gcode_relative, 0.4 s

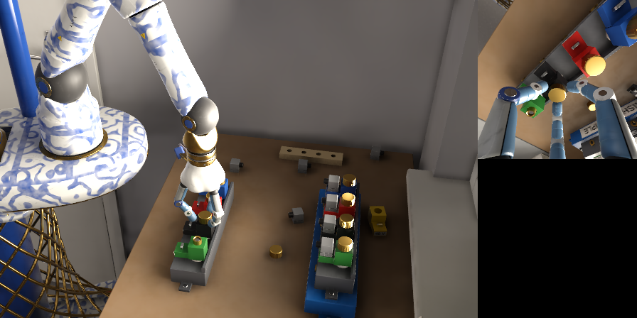R 352 -238 918, 1 1 -100, 100 -2 1, 35, tips 0 -26 147, 22 13 146, -22 13 147. Base. Camera 301 -1218 1758, 10 81 -58, 99 -13 0

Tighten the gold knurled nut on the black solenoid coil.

G91 G1 X0.1 Y-0.5 Z0.0 A-0.8 B-0.2 C46.6 S35.2
